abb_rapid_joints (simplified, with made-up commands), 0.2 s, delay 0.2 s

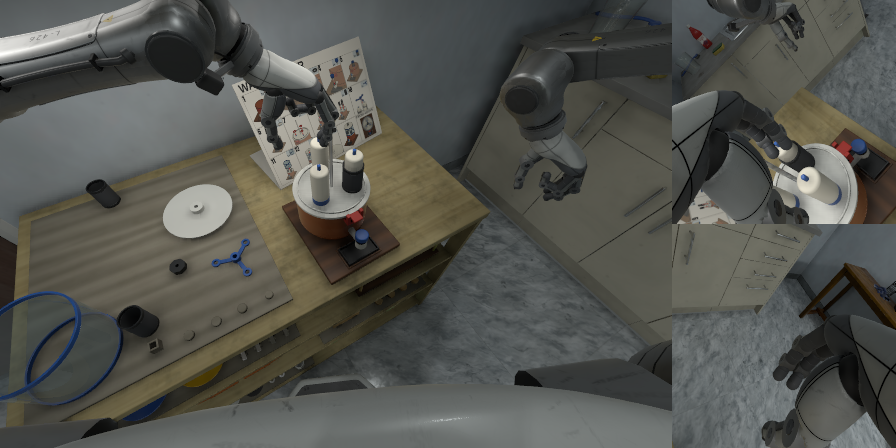R joints 91 79 -108 99 -94 96 -24, 490 -465 205, 0 0 -100, -51 -86 0, 42, tips 14 22 134, 26 79 135, 7 80 135, -11 44 71. L joints 76 52 -58 126 87 -63 10, 533 13 334, 2 2 -100, -18 98 1, 61, tips 12 -12 134, 26 -89 135, 7 -89 135, -11 -44 71. Torso joints 777. Base. Head -6 55. Camera 127 -8 664, 56 -6 -83, -10 -100 0
T_ROB_R: MoveAbsJ [90.6,78.7,-108.4,99.3,-93.6,96.0,-24.2], v10, fine, tool0;
T_ROB_R: g_MoveTo 41.8;
T_ROB_R: Set_thumb [13.8,21.5,134.0];
T_ROB_R: Set_index [25.9,79.4,135.4];
T_ROB_R: Set_middle [6.6,79.6,135.2];
T_ROB_R: Set_ring [-10.9,43.6,71.2];
T_ROB_L: MoveAbsJ [76.3,52.2,-58.2,125.6,87.5,-63.1,9.8], v10, fine, tool0;
T_ROB_L: g_MoveTo 61.0;
T_ROB_L: Set_thumb [12.3,-12.1,133.9];
T_ROB_L: Set_index [25.9,-89.2,135.3];
T_ROB_L: Set_middle [6.7,-89.4,135.1];
T_ROB_L: Set_ring [-10.7,-43.6,71.3];
Set_torso [777.4];
Set_base [0.0,0.0,0.0];
Set_head [-5.7,55.5];

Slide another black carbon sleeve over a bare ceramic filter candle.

T_ROB_R: MoveAbsJ [90.6,78.7,-108.4,99.3,-93.7,95.9,-24.1], v10, fine, tool0;
T_ROB_R: g_MoveTo 42.0;
T_ROB_R: Set_thumb [14.3,21.3,134.0];
T_ROB_R: Set_middle [6.3,79.9,135.1];
T_ROB_R: Set_ring [-10.9,43.6,71.3];
T_ROB_L: MoveAbsJ [65.6,65.3,-54.7,132.4,100.6,-60.6,-16.2], v400, fine, tool0;
T_ROB_L: g_MoveTo 61.3;
T_ROB_L: Set_thumb [12.6,-11.9,133.9];
T_ROB_L: Set_index [25.9,-89.4,135.3];
T_ROB_L: Set_middle [6.7,-89.6,135.2];
T_ROB_L: Set_ring [-10.7,-43.6,71.4];
Set_base [0.1,-0.1,0.0];
Set_head [-5.7,55.4];
